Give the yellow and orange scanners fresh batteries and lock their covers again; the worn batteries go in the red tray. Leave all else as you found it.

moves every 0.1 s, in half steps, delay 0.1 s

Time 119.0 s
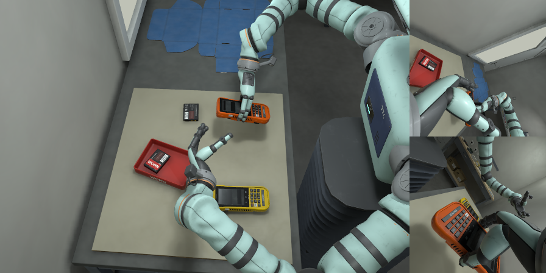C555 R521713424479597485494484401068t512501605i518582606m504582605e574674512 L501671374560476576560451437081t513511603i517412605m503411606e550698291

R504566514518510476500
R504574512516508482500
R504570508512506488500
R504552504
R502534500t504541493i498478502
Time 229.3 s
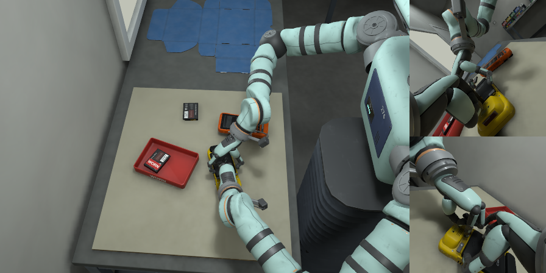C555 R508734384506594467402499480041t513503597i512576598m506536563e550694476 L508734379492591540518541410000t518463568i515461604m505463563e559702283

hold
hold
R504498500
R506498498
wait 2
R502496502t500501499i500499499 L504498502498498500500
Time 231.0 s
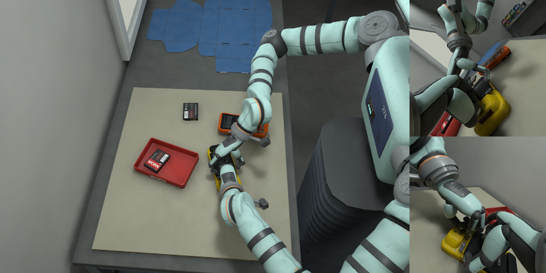C555 R509733384506594467402499479038t513505596i513574597m506536562e550694475 L509736379491592539519540410000t518462567i515459605m505463563e559702284

L500522504
hold
Lt500501501
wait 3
R498498502
R496498502
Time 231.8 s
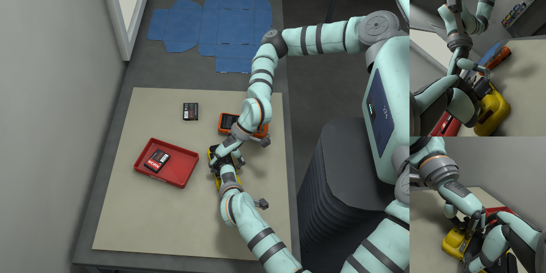C555 R509733384506594467402499479038t513505596i513574597m506536562e550694475 L509736379491592539518540410000t518462567i514460605m505463563e559703284

R496498502 Lt500502501
hold
hold
R496504504500498498500
R494510504500498496500
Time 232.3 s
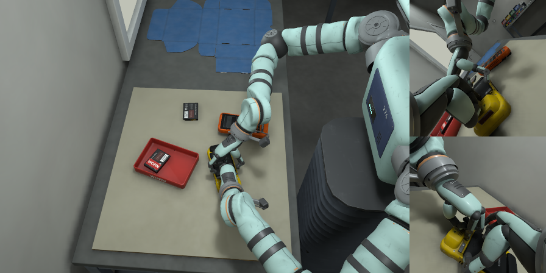C555 R509734384507594467402499479038t513505596i513574597m506536562e550694475 L509736379491592539518540410000t518463567i514460605m505463563e559703284

R496512502500498496500
R498510500
R498506502
R498504502
hold
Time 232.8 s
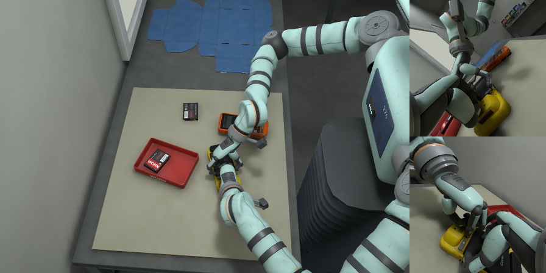C555 R508737384509594467403502477039t513504596i513574597m506536562e550695475 L509736379491592539518540410000t518463567i514460605m505463563e559703284

R500502502
Rt499503497
Rt500508495 Lt500502502
Rt500512495
Rt500505501i500492499
Ri500490500m500500498
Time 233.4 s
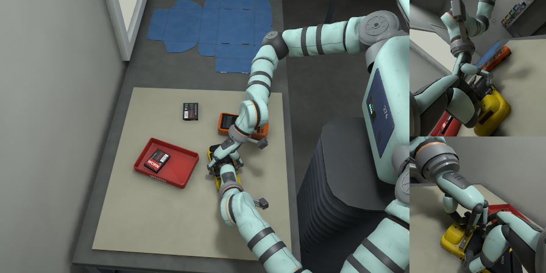C555 R509737384509594467403501477036t513508593i513576596m506536562e550695475 L509736379491592539518540410000t518463567i514460605m505463563e559703284

R494500500t500504501i501489499
R498502500t500507500m500500498
hold
R500504500t500510500i501489499m500500498
Li500499500
Rt500512499i501488498
Ri501487498
Li499498500
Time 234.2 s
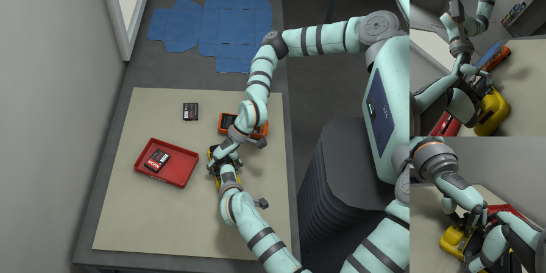C555 R508737384509594467403502478037t513506595i513574596m506537559e550695475 L509736379491592538519539410000t518463567i515460604m505463563e558702284

Rt500514499i501485498m500500499
R500500500
R500498500t500516498i501483497
R500496500 Li499497500
Rt501517498i502482497
R500494500t501518498i502481497m500500499 Li499497500
R500492502500500498500i502480496 Li499496501
R500492502t501519497i502479496
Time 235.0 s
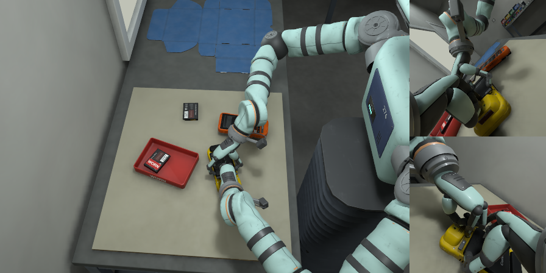C555 R508737384509594467403502478037t513506595i513574597m506537557e550695475 L509736379491592538519539410000t518463567i515460604m505463563e558702284

R498494502 Li499495501
R498492502t502520496i502480495 Li499495501
Rt501521495i502479494 Li499494501
Li499494501
Rt501522495i502478493m500501499 Li498493501
Lt500502503
Rt502523495i503476493 Li498492501
Rt502524494i503475492m500500499 Lt500503503
R498490502 Li498492501
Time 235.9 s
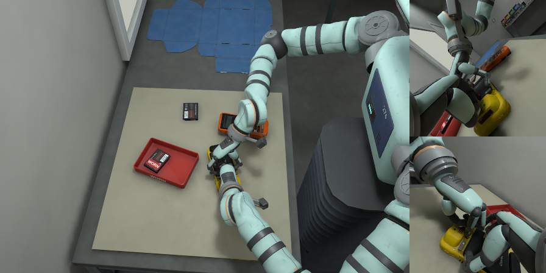C555 R508736384510594467403503478035t512507596i513572597m506538556e550694475 L509736379491592538518539410000t518462567i514459605m505463563e558702284

R500486504500500502500t502526493i503474491 Li498491502
R502486506500500504500
R500492504t500493500i498507501m500500505
R498496502t500490501i498512503 Li498490502
Ri498513502m499500505 Li498490502
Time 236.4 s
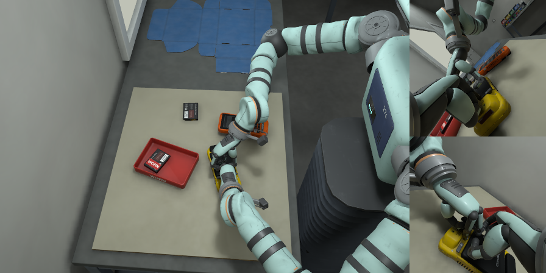C555 R508733385508594467403501478006t514526591i515552591m506537558e550693476 L509736379491592538518539410000t518462567i514459605m505463563e558702284

Ri499506500m499499504
Ri500500499 L500498502t500504503i498489502
Ri500498500m500500501 Li498489502
Ri500498500 Lt500503503i498491501
Li498491501
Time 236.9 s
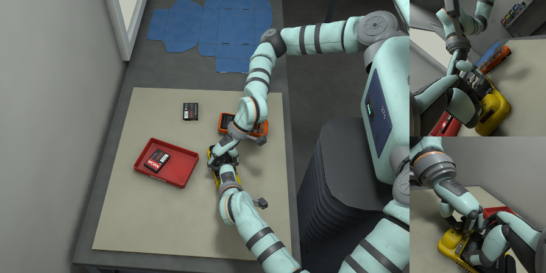C555 R507733385508594467403501478015t514521591i514559592m505536562e550693476 L508736379492592538518539410000t518464568i514458605m505463563e558702284

Lt499502502i498491501
Rt500498500i500501500 Li498491501
R502492504t499493500i499507500 L502498502t499501501i498491501
R504484506500502502500t499488501i499512501 L502490502i498491501
R504484504500502504500t499486506i499515507 Li498491501
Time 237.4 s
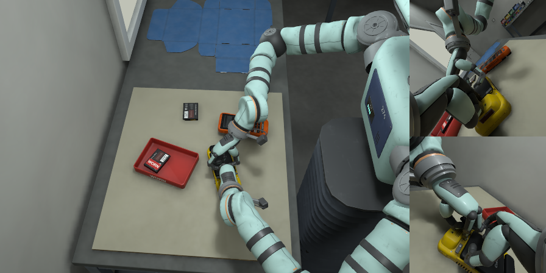C555 R508732385508594467402501478021t514516591i513563592m505537562e550693476 L508736379491592538519539410000t518464569i514457605m505463563e558702283

L502494502t500499499i499497500
Rt500494504i500505504 Lt500498498i500501500
Rt500497502 Li500503499
Li501504499
hold
R504498502
